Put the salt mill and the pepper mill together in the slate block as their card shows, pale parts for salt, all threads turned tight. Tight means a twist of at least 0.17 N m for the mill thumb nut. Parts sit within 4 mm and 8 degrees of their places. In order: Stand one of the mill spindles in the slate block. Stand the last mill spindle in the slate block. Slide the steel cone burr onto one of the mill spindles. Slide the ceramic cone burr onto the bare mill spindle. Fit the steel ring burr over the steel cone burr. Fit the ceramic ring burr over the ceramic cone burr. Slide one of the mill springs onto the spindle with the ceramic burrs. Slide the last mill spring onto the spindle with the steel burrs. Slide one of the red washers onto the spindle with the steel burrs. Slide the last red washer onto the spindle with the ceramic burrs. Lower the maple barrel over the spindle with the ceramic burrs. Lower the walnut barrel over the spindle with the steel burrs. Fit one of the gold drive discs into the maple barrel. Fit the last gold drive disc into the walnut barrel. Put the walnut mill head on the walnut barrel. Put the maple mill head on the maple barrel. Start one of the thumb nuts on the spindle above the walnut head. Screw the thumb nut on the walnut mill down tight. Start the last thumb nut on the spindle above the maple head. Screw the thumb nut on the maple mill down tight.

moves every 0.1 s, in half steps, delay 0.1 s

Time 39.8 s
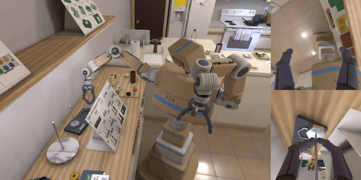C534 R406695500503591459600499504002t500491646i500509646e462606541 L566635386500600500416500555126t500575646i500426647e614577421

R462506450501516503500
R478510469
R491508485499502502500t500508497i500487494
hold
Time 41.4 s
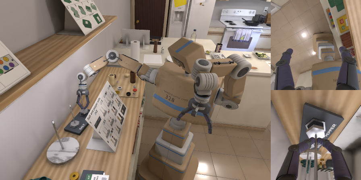C534 R399698490498591459600499494002t500491646i500509646e457612533 L566635386500600500416500555126t500575646i500426647e614577421

R504514502
R504512500
R504510500
R504510502
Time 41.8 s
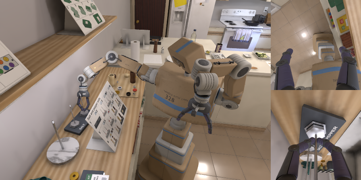C534 R399702490498591459600499493002t500491646i500509646e456614533 L566635386500600500416500555126t500575646i500426647e614577421

R504510502
hold
hold
R504496502
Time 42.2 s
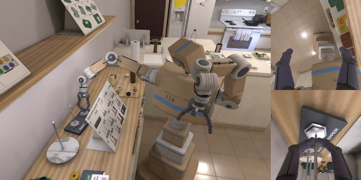C534 R399704490498591459600499493002t500491646i500509646e456615533 L566635386500600500416500555126t500575646i500426647e614577421

hold
R504498502t500506497i500491496
R504498502500502500500t500502499i500497499
Rt500499500i500501500
Rt500497500i500503500
R503496503t500495500i500505500
R505492513t500483500i500517500
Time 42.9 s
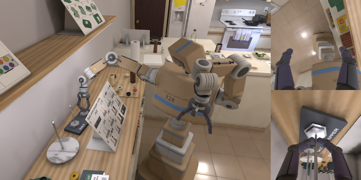C534 R399705490497591459600499492004t500489646i500510647e456615533 L566635386500600500416500555126t500575646i500426647e614577421

R506486528t500485500i500514500
R508476553t500490500
R509460567
R509428551500502500500
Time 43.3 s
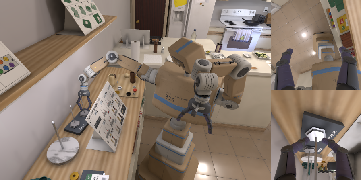C534 R399703496497591459600499492035t500473646i500525646e457614537 L566635386500600500416500555126t500575646i500426647e614577421

R506398526502506501500
R504378510502508501500
R507376509502510501500
R513382527503512499500
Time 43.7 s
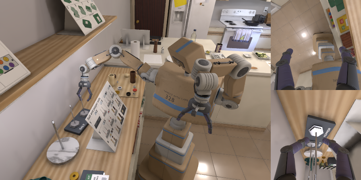C534 R400685503495591459599500488036t500473646i500526646e464604541 L566635386500600500416500555126t500575646i500426647e614577421

R521396550501512498500
R527420576501514498500
R534442596501514498500
R536466606503514499500
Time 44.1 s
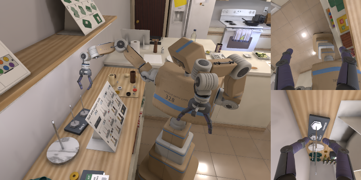C534 R403665512491591460598500479036t500473646i500526646e473594545 L566635386500600500416500555126t500575646i500426647e614577421

R539482611503514499500
R539492611503516499500
R540496614503518499500
R540496614503518499500
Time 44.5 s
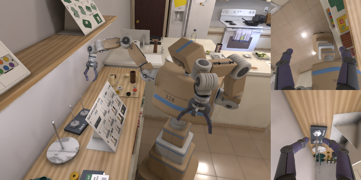C534 R409660534487592462595500469036t500473646i500526646e483591554 L566635386500600500416500555126t500575646i500426647e613577421

R539496616503518499500
R539496616503518499500
R541498616503518499500
R539498611503516499500
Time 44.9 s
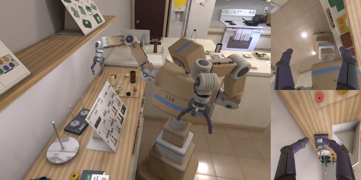C534 R417660558483592464590500457036t500473646i500526646e490591562 L566635386500600500416500555126t500575646i500426647e613577421

R538498613503516499500
R538496613503518499500
R540496614503518499500
R540498614503518499500
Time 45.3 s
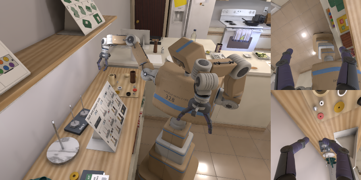C534 R424660581479592467584500446036t500473646i500526646e493594567 L566635386500600500416500555126t500575646i500426647e613577421

R539502616503516499500
R537514610503516499500
R534528607503516499500
R530552595503514499500
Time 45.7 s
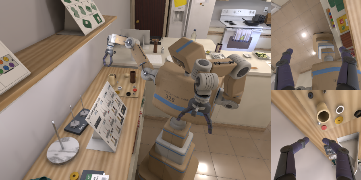C534 R431662604476593470577500437036t500473646i500526646e492602573 L566635386500600500416500555126t500575646i500426647e613577421

R526576580503514499500
R519596553503512499500
R513608531503512499500
R507612514503510497500
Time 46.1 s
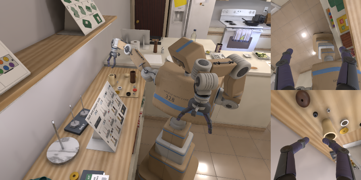C534 R437676621474593473571499429036t500473646i500526646e489618580 L566635386500600500416500555126t500575646i500426647e613577421

R503610503503510499500
R501592498503508499500
R501568498
R501536498
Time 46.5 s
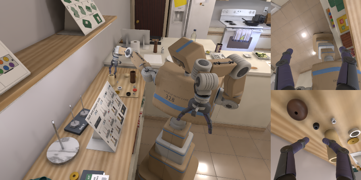C534 R437698623473593475566499425036t500473646i500526646e490626584 L566635386500600500416500555126t500575646i500426647e613577421

hold
hold
R503496499502500501500
hold
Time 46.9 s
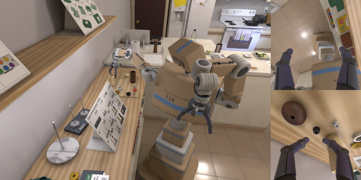C534 R437703622473593476566499425036t500473646i500526646e490629584 L566635386500600500416500555126t500575646i500426647e613577421

hold
hold
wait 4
R506512496
R507528494
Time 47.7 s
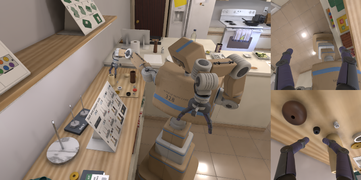C534 R437703623473593476566500425036t500473646i500526646e490628584 L566635386500600500416500555126t500575646i500426647e613577421

R504542495
R500544496
R498534495
R500522496
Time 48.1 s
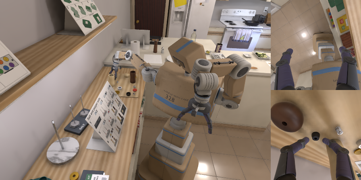C534 R437712622473593476566500425036t500473646i500526646e490633585 L566635386500600500416500555126t500575646i500426647e613577421

R502510496
hold
hold
hold
Rt500505500i500495500
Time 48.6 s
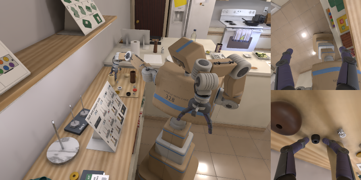C534 R437714621473593476566500425036t500473646i500526646e490635585 L566635386500600500416500555126t500575646i500426647e613577421

R504498500
Rt500505500
Rt500505500i500495500
Rt500505500i500496500
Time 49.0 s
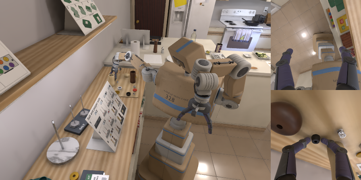C534 R437714621473593477566500425027t500477646i500521646e490635585 L566635386500600500416500555126t500575646i500426647e613577421

Rt500505500i500496500
Rt500506500i500495500
Rt500502499i500499499
Rt500505498i500494498
Rt500506497i500492497
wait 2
R503482499
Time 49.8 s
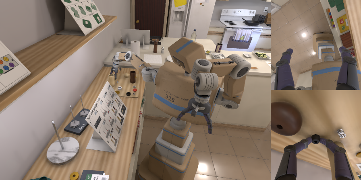C534 R437714621473593476566500425018t500482646i500517646e490635585 L566635386500600500416500555126t500575646i500426647e613577421

R503462499
R504432500500498500500i500493498
R504408500500494500500t500504499i500494498
R505394498500490500500t500505499i500493498
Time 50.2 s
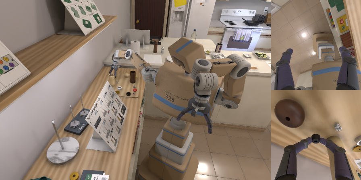C534 R437705621474594476566500425018t500482645i500517646e490630584 L566635386500600500416500555126t500575646i500426647e613577421

R502388496499486502500t500506498i500492497
R499386491497484501500t500507498i500490497
R499386482497482501500t500507497i500489496
R495394465497482501500t500508497i500488496
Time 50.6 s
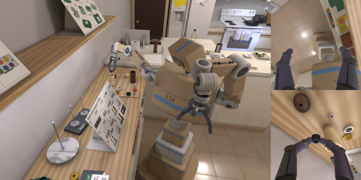C534 R436683620476594474573500432017t500483646i500517646e489620581 L566635386500600500416500555126t500575646i500426647e613577421

R490398451499480502500
R485412431497478501500
R480428416497478501500
R476448401497478501500
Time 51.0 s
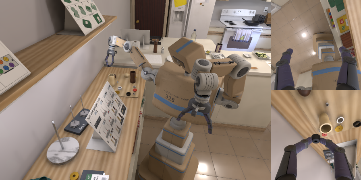C534 R433664609480594471582500443017t500483645i500516646e489609575 L566635386500600500416500555126t500575646i500426647e613577421

R474466396497478501500
R473480392497476501500
R471490391497474501500
R471494391499474502500
